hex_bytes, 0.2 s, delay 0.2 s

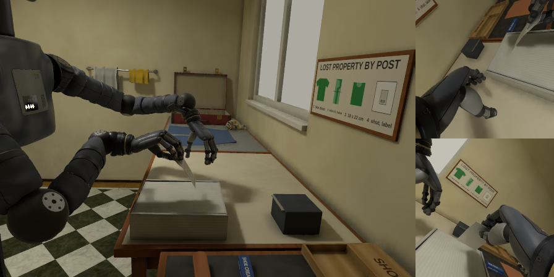R -77 244 769, 78 62 4, 62 -78 3, 0, tips 16 42 123, 21 53 125, 3 53 125, -12 53 120, -28 51 110. L -24 305 961, -11 99 -9, -81 -4 58, 78, tips 15 0 124, 21 -94 126, 4 -93 125, -12 -94 121, -27 -93 108. Base. Camera 442, 1 23 97, 100 -5 0

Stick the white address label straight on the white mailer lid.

8027FE7FC800800800FFF8008008008008008008008008008008008008008008008008008008008008002E4800800800800800800800800800800800800800800800800800800
